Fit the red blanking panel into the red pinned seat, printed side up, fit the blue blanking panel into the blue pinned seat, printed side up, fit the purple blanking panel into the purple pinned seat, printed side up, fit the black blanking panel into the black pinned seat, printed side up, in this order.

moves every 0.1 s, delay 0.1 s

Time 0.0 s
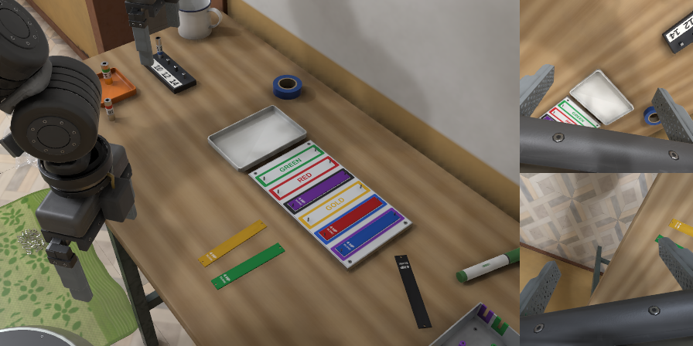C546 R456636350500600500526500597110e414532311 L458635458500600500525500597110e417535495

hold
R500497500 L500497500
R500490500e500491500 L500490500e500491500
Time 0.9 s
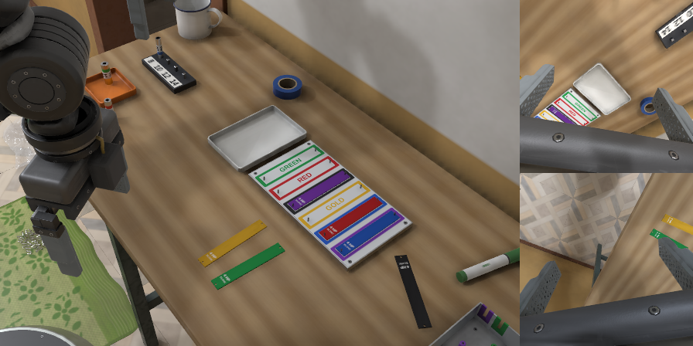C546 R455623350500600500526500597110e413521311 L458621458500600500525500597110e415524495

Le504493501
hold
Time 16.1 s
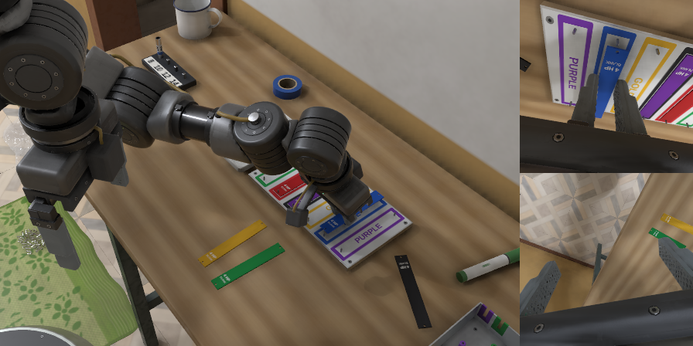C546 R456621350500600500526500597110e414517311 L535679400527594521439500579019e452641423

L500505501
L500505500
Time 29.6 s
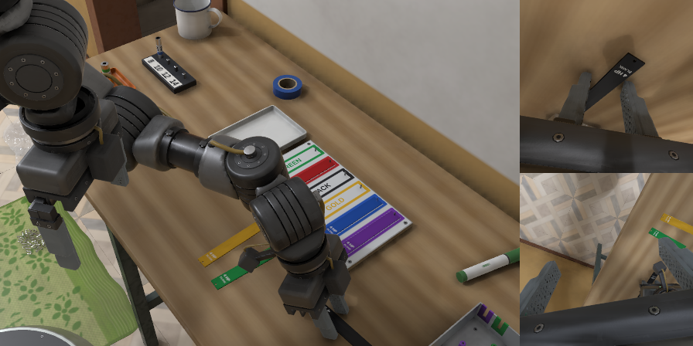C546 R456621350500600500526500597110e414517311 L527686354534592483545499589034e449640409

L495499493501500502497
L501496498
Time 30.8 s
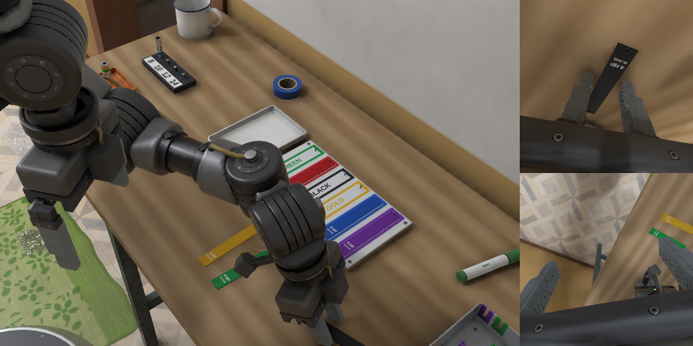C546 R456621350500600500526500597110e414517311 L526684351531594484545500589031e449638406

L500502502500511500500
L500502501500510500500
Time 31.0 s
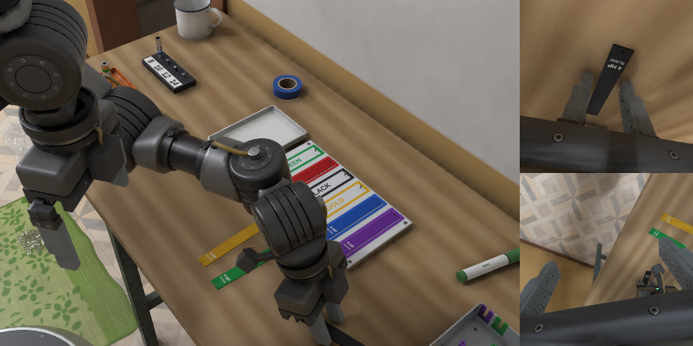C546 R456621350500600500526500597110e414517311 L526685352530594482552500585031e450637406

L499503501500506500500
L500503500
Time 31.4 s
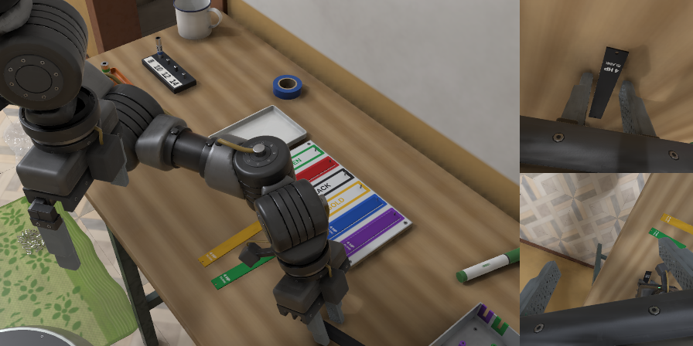C546 R456621350500600500526500597110e414517311 L525686352528594480558500581031e450637407

hold
hold
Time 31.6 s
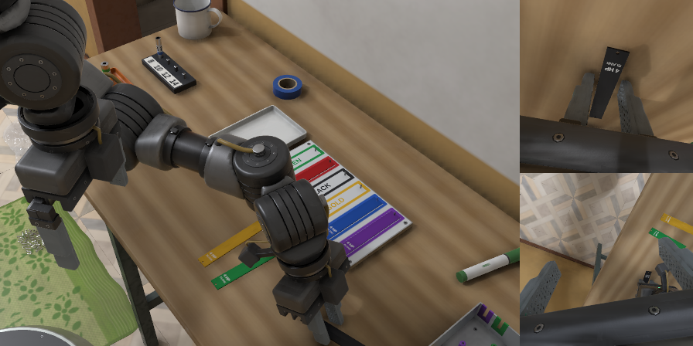C546 R455621350500600500526500597110e414517311 L525686352528594480558500581020e450637407

hold
L501501501
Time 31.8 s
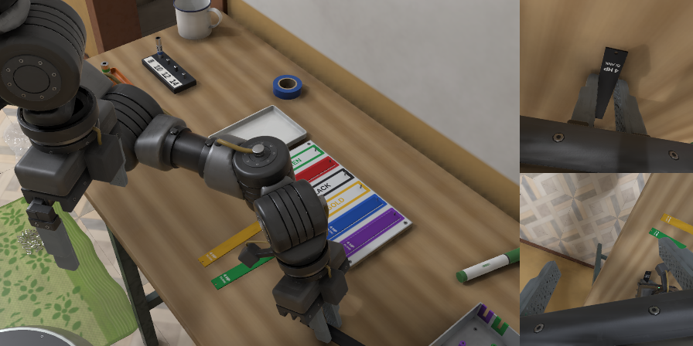C546 R455621350500600500526500597110e414517311 L525686352528594480558500581019e450637407

R500500500 L500497500
L500492500
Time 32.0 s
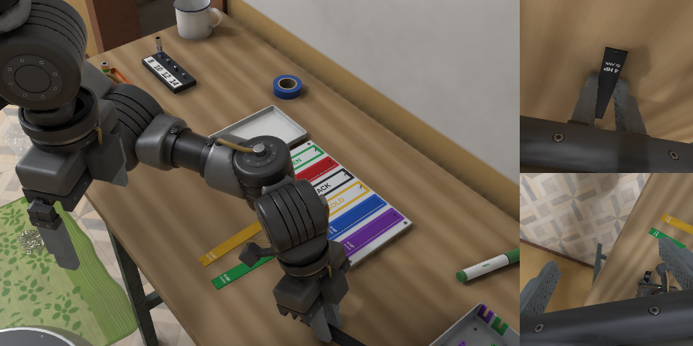C546 R455621350500600500526500597110e414517311 L525686352528594480558500581019e450637407

L500484499
L500480501
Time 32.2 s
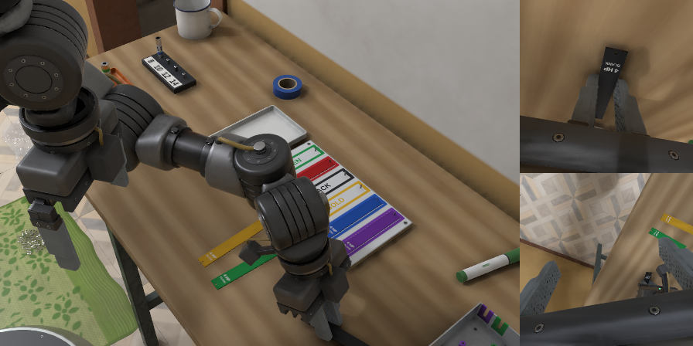C546 R456621350500600500526500597110e414517311 L525684352528594480558500581019e450637407

L500482506500496500500
L500487514500492500500
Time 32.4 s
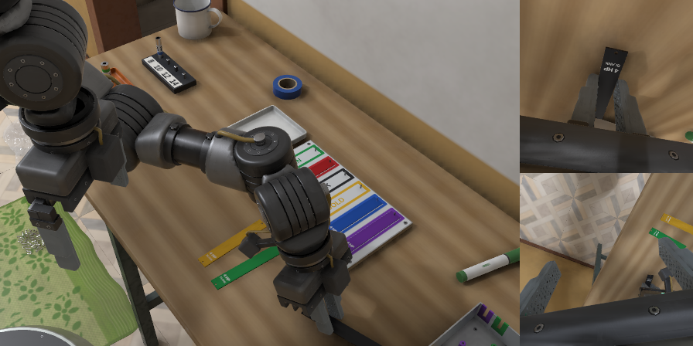C546 R455621350500600500526500597110e414517311 L526680352528594480558500582019e450636406

L499491522500487500500
L499493528500484500500
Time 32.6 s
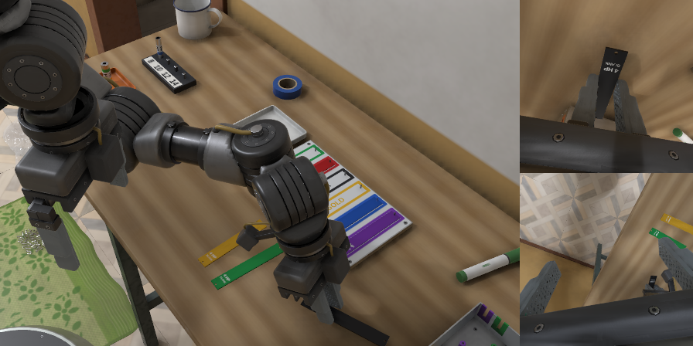C546 R455621350500600500526500597110e414517311 L525677356530594482552500585019e449637406

L499495531500482500500
L499496533500482500500
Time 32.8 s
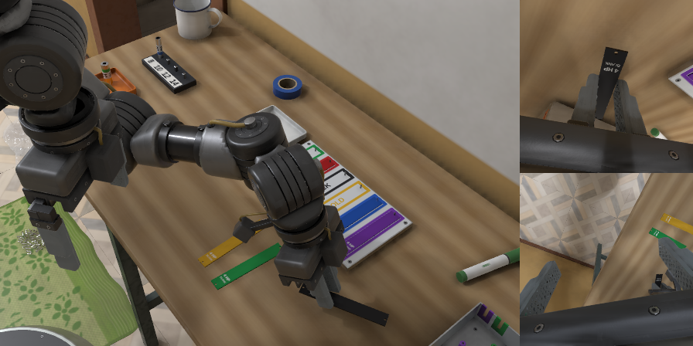C546 R456621350500600500526500597110e414517311 L525676362532594485541500591019e448640407

L499497533501481500500
L498498533501481501500
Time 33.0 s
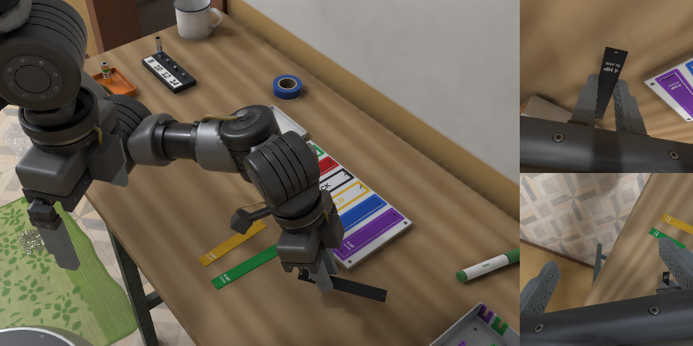C546 R455621350500600500526500597110e414517311 L525675368533594489530500596019e446643409

L499498532500481500500
L498500532500481500500
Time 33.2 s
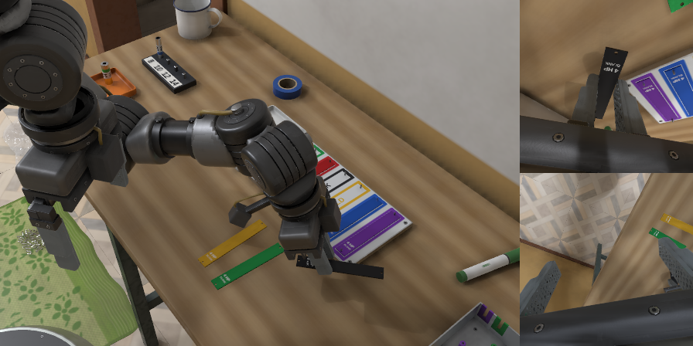C546 R455621350500600500526500597110e414517311 L525675375534594494517500599019e445646412

L498500533500481500500
L498500533500482500500
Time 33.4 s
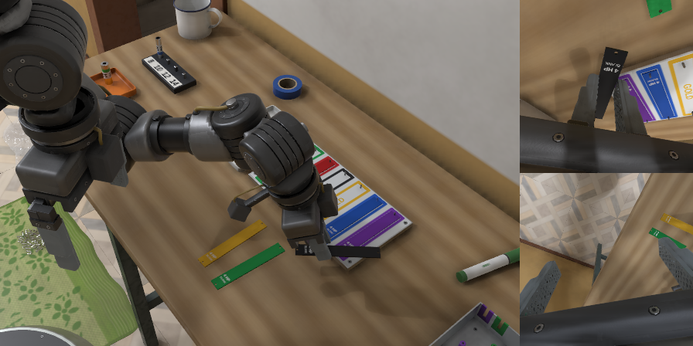C546 R455621350500600500526500597110e414517311 L525675381535594499503500600019e443648414

L499500533500482500500
L499501532501482500500
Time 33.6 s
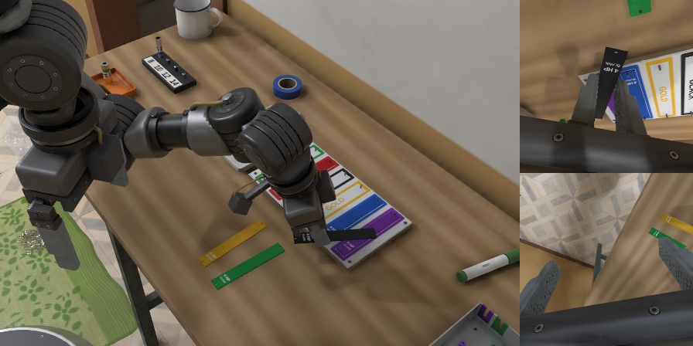C546 R455621350500600500526500597110e414517311 L524675388535594503490501600019e442650417

L498501532501481500500
L498501532500481500500
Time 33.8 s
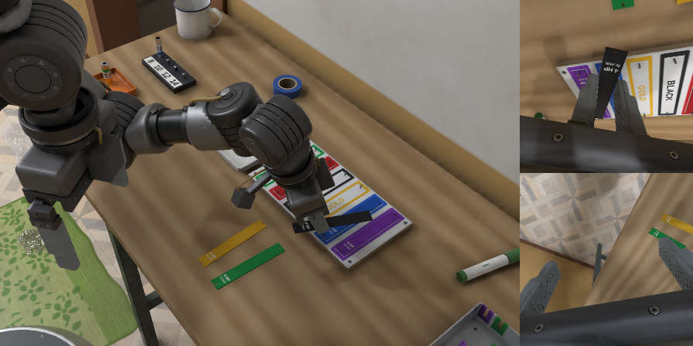C546 R455621350500600500526500597110e414517311 L524675395534594508478500597019e442651420

L498502532500481500500
L498504532500482500500
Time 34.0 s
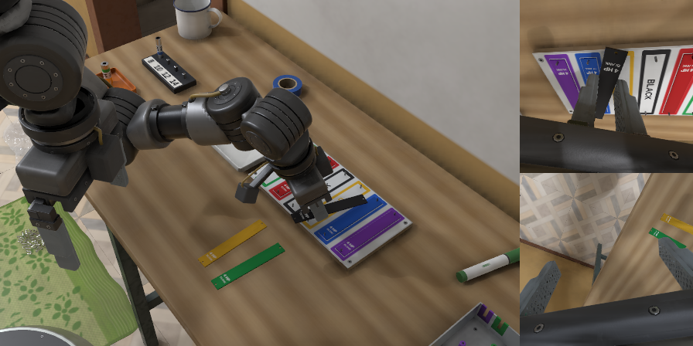C546 R455621350500600500526500597110e414517311 L524675401533594512465500594019e442652424

L497505531500483500500
L498506528500484500500
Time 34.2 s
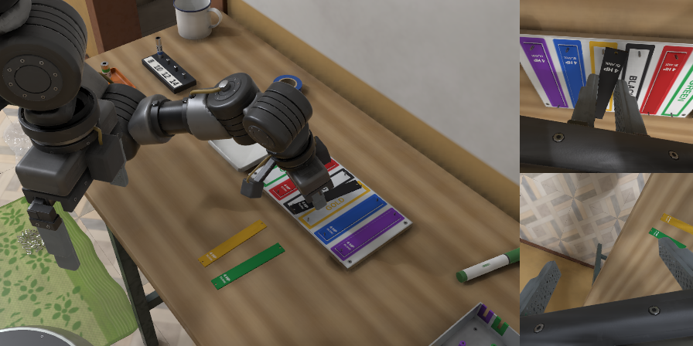C546 R455621350500600500526500597110e414517311 L523676408531594516453500588019e442652427

L498507522501487500500
L499508515501491500500
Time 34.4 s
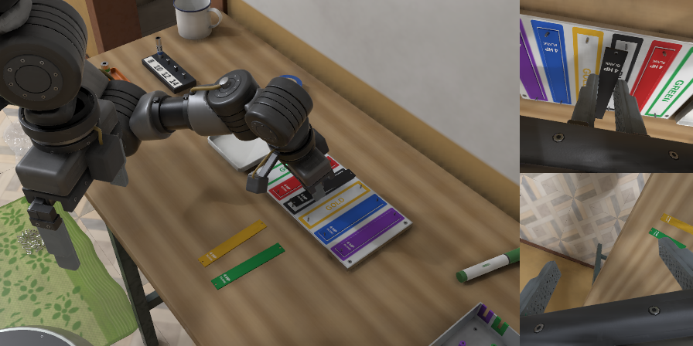C546 R455621350500600500526500597110e414517311 L523677413529594519444500583019e441653431

L499505508
hold
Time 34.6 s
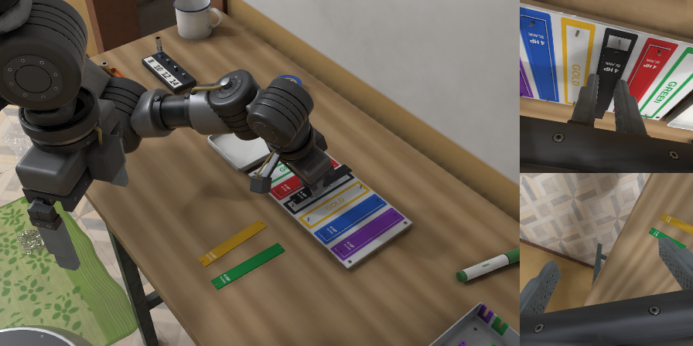C546 R455621350500600500526500597110e414517311 L523679416528594521439500580019e441653433

hold
hold
L499501499499500501500
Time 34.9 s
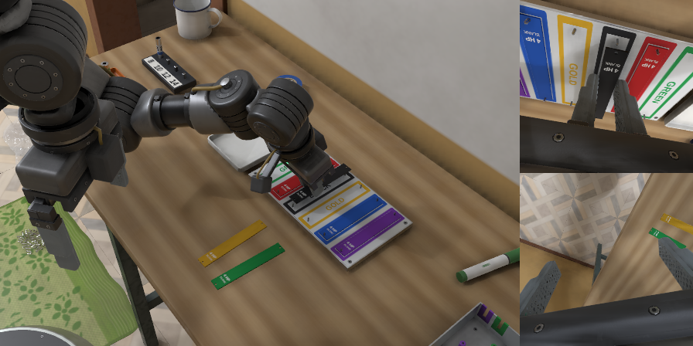C546 R455621350500600500526500597110e414517311 L523679416528594521439500579019e441653433

L499502498
L499503499499501501500
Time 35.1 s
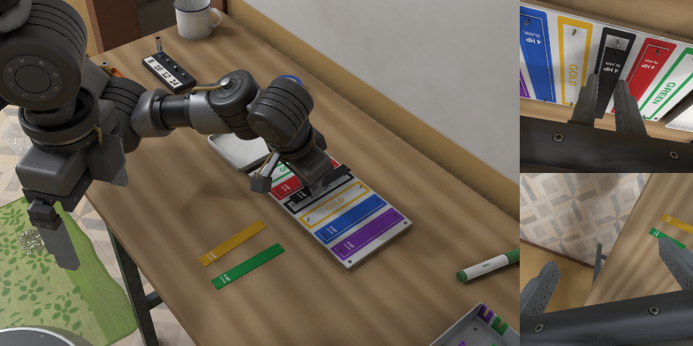C546 R455621350500600500526500597110e414517311 L523679416527594521439500579019e441653433

L499503500
L499503500
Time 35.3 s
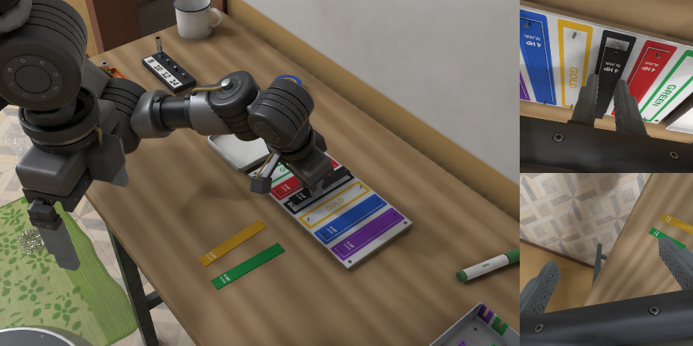C546 R456621350500600500526500597110e414517311 L522680416527594520440500580019e441653433

L500504500
L500505500
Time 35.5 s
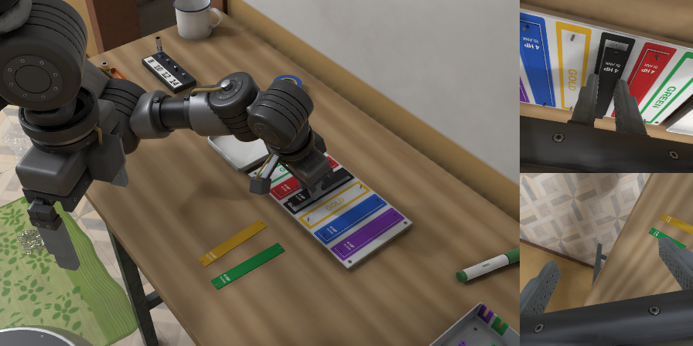C546 R455621350500600500526500597110e414517311 L522681416527594520440500580019e441654433

L500505500
L500505500
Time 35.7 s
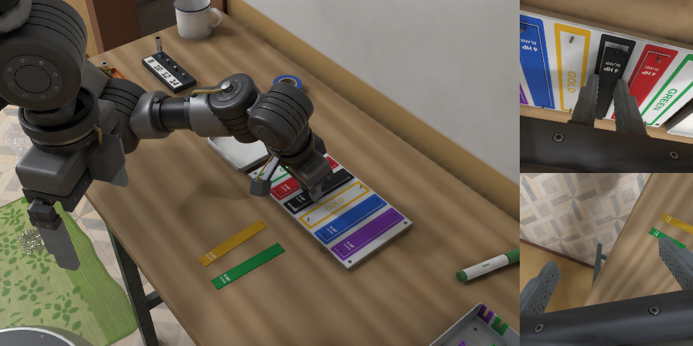C546 R455621350500600500526500597110e414517311 L522682416527594520440500580019e440654433

L500505500
hold
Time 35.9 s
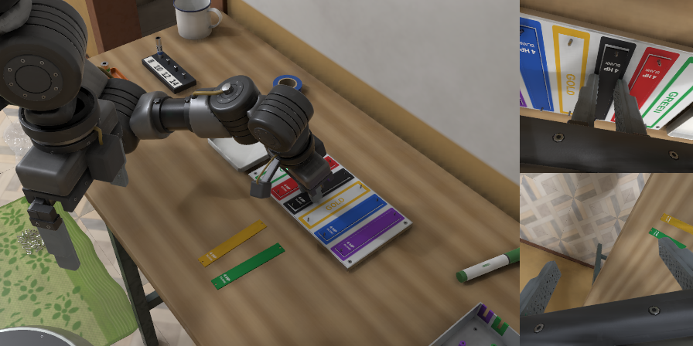C546 R455621350500600500526500597110e414517311 L522683416527594520440500580019e440654433

hold
hold
L500501500500500500513
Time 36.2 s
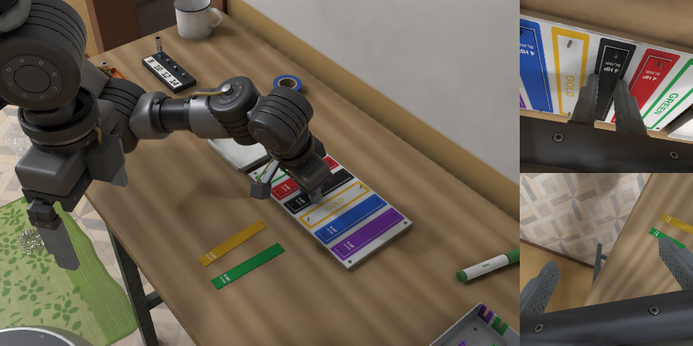C546 R455621350500600500526500597110e414517311 L522683416527594520440500580019e440654433

hold
hold
hold
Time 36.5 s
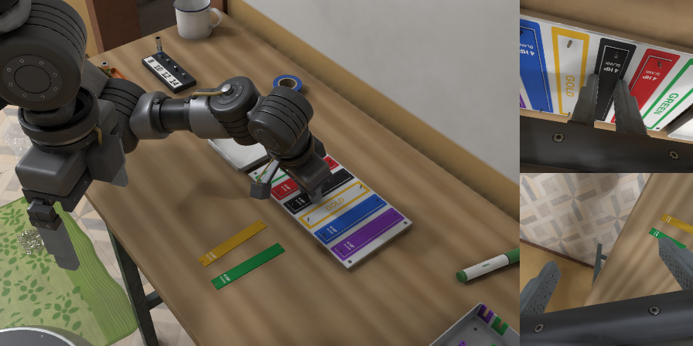C546 R455621350500600500526500597110e414517311 L522683416527594520440500580024e440654433

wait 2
L500498500
L500492500501500499500
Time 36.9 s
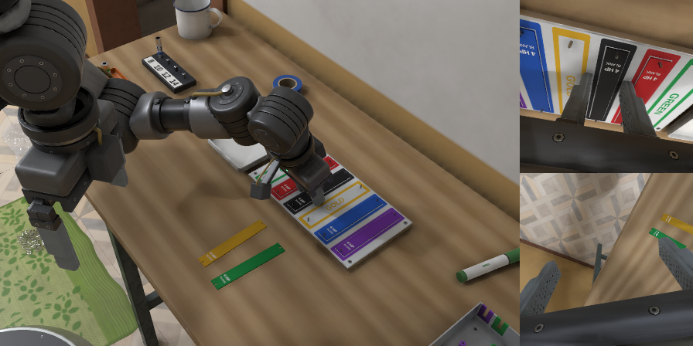C546 R455621350500600500526500597110e414517311 L522683416527594520440500580031e440654433

L500483500
L500474500e506495491
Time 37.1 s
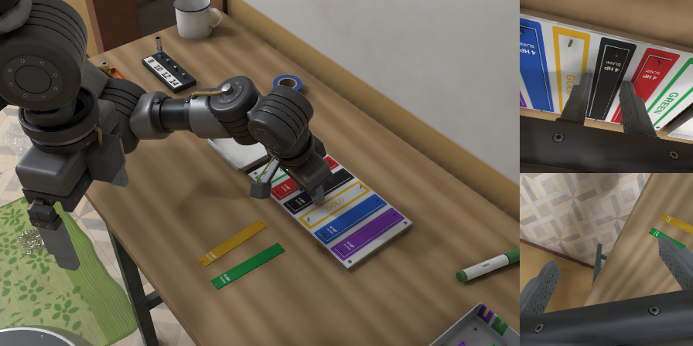C546 R456621350500600500526500597110e414517311 L522682416527594520440500580032e440654433

L500466500500500500540e509492487
L500459500500500500540e511489486
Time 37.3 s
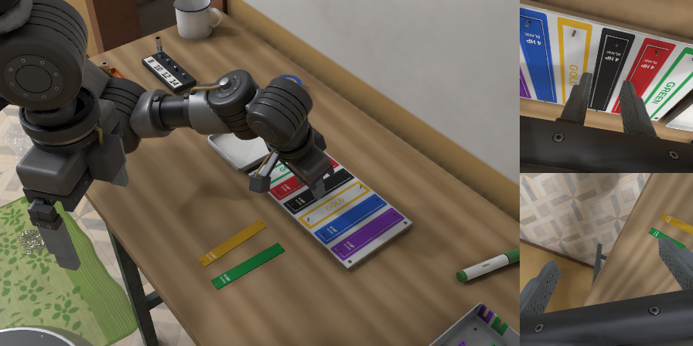C546 R456621350500600500526500597110e414517311 L522678416528594521440500580032e441653432

L500463500500500500540
L500474500500500500540
